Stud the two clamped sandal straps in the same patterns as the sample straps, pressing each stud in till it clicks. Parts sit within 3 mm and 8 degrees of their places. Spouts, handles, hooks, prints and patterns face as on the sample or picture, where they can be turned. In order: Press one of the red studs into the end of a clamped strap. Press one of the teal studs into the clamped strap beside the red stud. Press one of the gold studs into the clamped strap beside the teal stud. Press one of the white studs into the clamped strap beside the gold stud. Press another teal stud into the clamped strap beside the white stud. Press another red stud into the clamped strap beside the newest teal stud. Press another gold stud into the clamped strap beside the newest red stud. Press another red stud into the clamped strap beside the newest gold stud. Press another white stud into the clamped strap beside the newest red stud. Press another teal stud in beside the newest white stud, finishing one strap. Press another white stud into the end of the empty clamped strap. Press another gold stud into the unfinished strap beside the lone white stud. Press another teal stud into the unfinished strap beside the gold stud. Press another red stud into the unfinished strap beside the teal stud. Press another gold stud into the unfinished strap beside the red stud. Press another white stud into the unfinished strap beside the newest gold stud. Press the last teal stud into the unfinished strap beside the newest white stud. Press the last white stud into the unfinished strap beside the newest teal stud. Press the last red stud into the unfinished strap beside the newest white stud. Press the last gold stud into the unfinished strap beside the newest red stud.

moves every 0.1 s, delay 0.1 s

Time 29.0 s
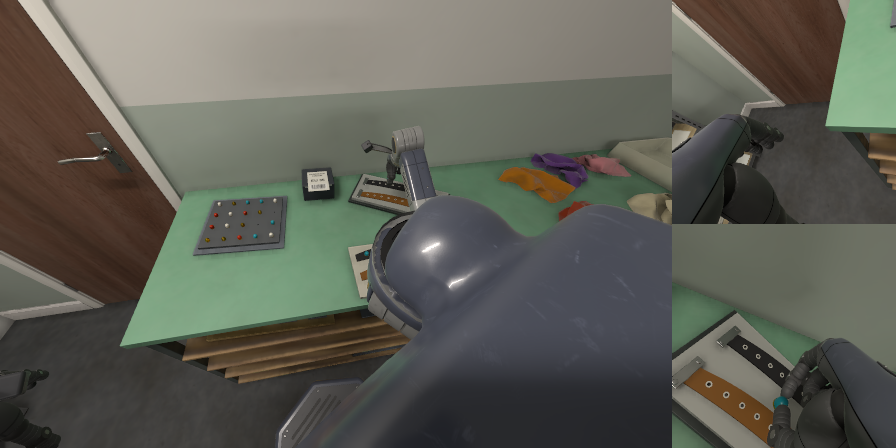C549 R553623411500600500524500597002t518534606i518557608m507545563r490543556l478542551e561612320 L386613255500600500576500435096t515512623i521394624m504394625r487393622l472396602e402607174 E450548

R552499507500507500500
R551499507501507500500
R551503506501507500500
R549509506500506499500e512490500
R538522504e508496497
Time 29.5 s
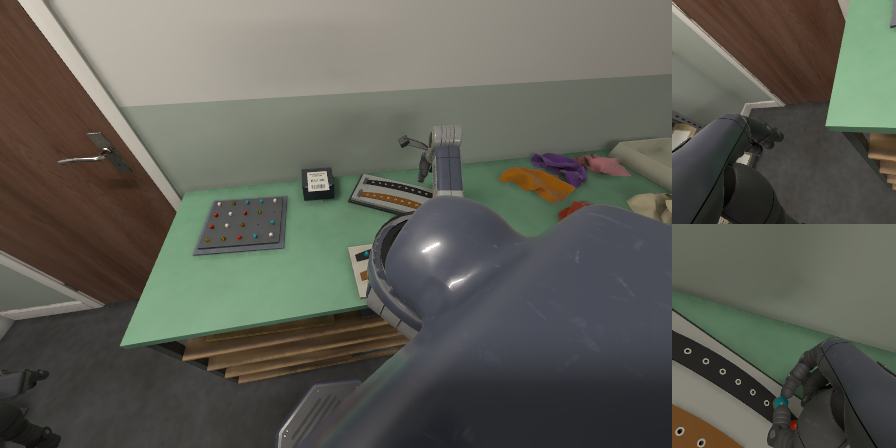C549 R582626416500600499537501593002t518534606i518557608m507545563r490543556l478542551e567606320 L386613255500600500576500435096t515512623i521394624m504394625r487393622l472396602e402607174 E450548

R526531503
R513529501501500500500
R505520499
R501510498
hold
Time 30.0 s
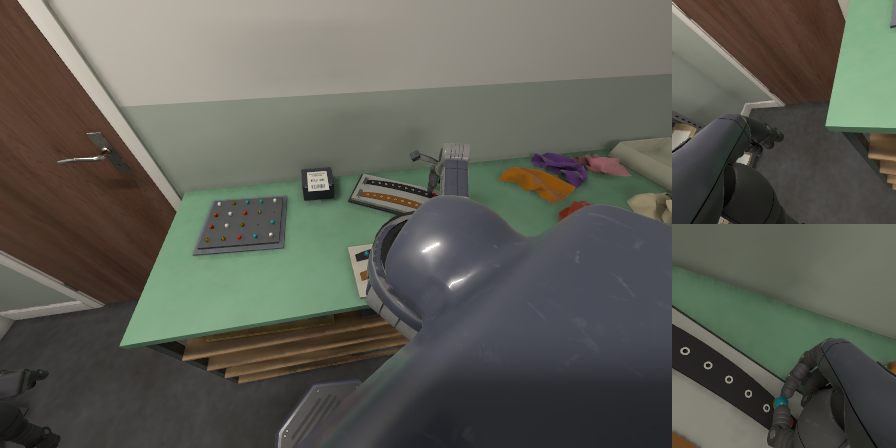C549 R589638416500600500537500593002t518534606i518557608m507545563r490543556l478542551e567608318 L386613255500600500576500435096t515512623i521394624m504394625r487393622l472396602e402606174 E450548

hold
hold
R499503500
R499506501
R499507500
R500506499
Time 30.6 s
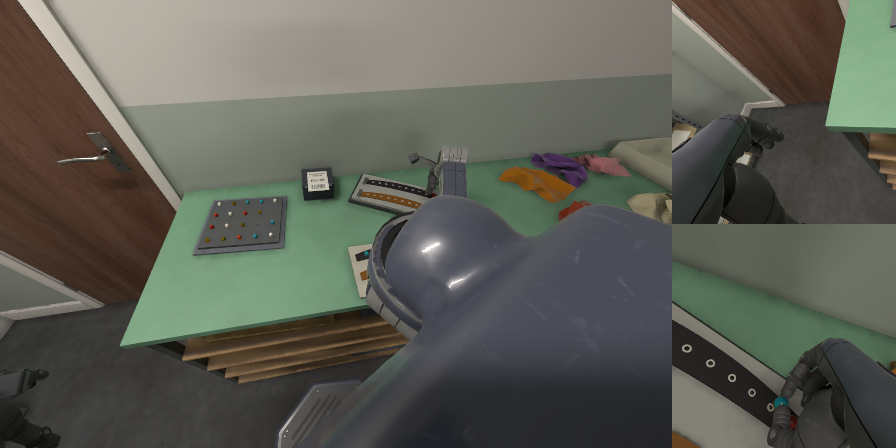C549 R589640417500600500537500593002t518534606i518557608m507545563r490543556l478542551e566609318 L386613255500600500576500435096t515512623i521394624m504394625r487393622l472396602e402606174 E450548

R500504499
R500503499
hold
hold
hold
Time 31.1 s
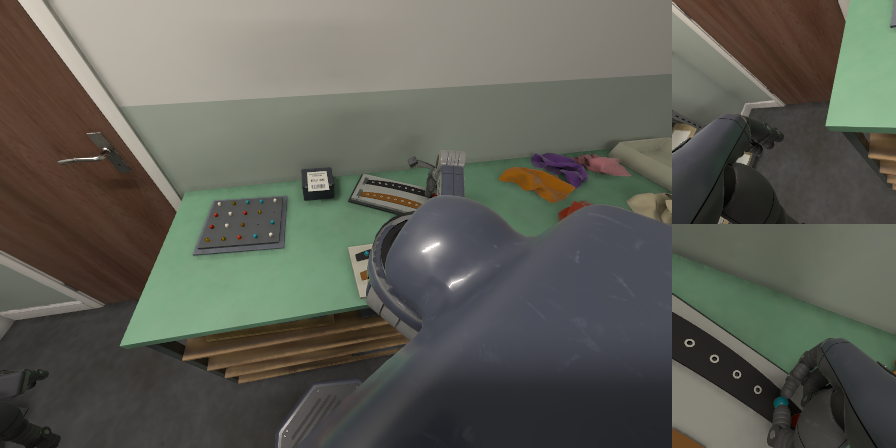C549 R589643417500600500537500593002t518534606i518557608m507545563r490543556l478542551e565609318 L386613255500600500576500435096t515512623i521394624m504394625r487393622l472396602e402607174 E450548

R500500499t502513493i503488492m500500501r500500501
R500501499t502520488i504482487l500500501
R500502499t503522486i505480485
R500503499t503523485r500501499l501500500
R500505499m500500499l500500499
